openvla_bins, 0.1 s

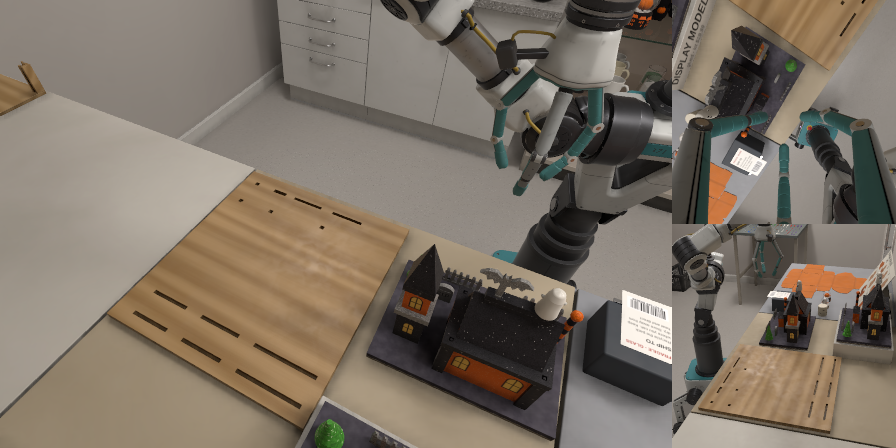R 261 -70 551, -1 68 74, 43 -66 61, 52, tips 0 -32 199, 28 16 199, -28 16 200. Base. Camera 651, 1 -68 -74

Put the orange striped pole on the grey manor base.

done
